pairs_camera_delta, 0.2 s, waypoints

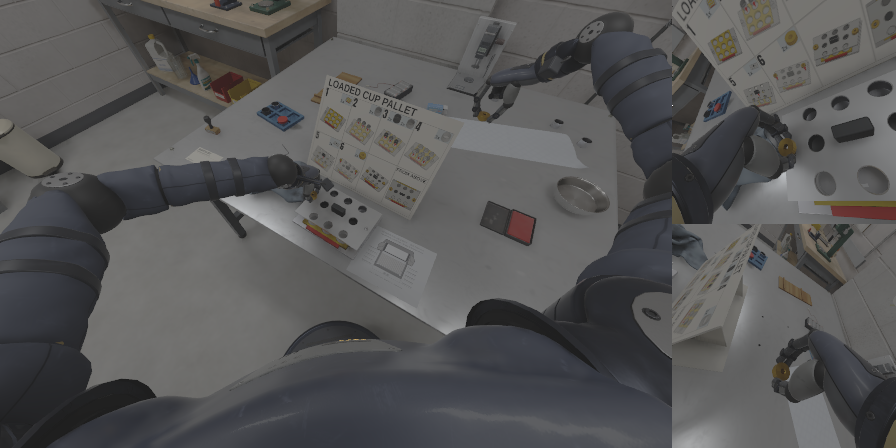R 407 -300 613, 0 51 86, -60 -69 41, 23, tips 15 28 124, 23 65 125, 7 67 126, -10 42 56, -22 41 51. L -74 -93 703, 0 52 85, -32 81 -50, 22, tips 15 -28 124, 23 -65 125, 6 -65 125, -10 -41 57, -22 -41 52. Base. Camera 1355, 0 -51 -86

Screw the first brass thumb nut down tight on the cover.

R: position x=+0 y=+0 z=+0 grip=-15 thumb thumb_x=+0 thumb_y=+11 thumb_z=-2 index index_x=+0 index_y=-6 index_z=-2 middle middle_x=+0 middle_y=-5 middle_z=-2 ring ring_x=+0 ring_y=-1 ring_z=+0 little little_x=+1 little_y=-1 little_z=+1 | L: position x=+0 y=-1 z=-1 rotation rx=+0.0 ry=+10.7 rz=+16.9 grip=-15 thumb thumb_x=+0 thumb_y=-13 thumb_z=-3 index index_x=+0 index_y=+4 index_z=-1 middle middle_x=+0 middle_y=+5 middle_z=-2 ring ring_x=-1 ring_y=-1 ring_z=-1 little little_x=+0 little_y=-1 little_z=-1 | base forward=+0 left=+0 turn_left=+0.0
